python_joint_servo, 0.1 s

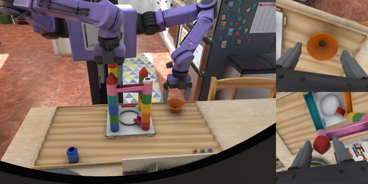R joints 123 13 70 83 92 102 -134, 493 2 1003, 0 0 -100, 26 97 0, 50. L joints 138 65 28 124 -61 -79 69, 410 298 822, 0 0 -100, 0 100 0, 93. Torso joints 663. Base. Camera 1100 -37 1349, -81 18 -55, 20 98 2
right.servo_j([2.155, 0.223, 1.225, 1.446, 1.608, 1.775, -2.342])
right.gripper.move(0.050)
left.servo_j([2.416, 1.136, 0.486, 2.164, -1.059, -1.372, 1.209])
left.gripper.move(0.093)
torso.move(0.663)
base.move(0.000, 0.000, 0.000)

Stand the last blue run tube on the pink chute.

right.servo_j([2.221, 0.223, 1.231, 1.392, 1.620, 1.857, -2.438])
left.servo_j([2.417, 1.136, 0.486, 2.166, -1.060, -1.372, 1.210])
